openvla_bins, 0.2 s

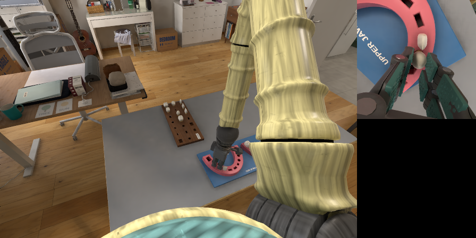R 196 216 826, 2 71 71, -51 61 -60, 20. Base. Head -30 45. Camera 811, 0 -71 -71

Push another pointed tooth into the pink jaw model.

128 134 134 127 128 128 0 128 128 128 128 128
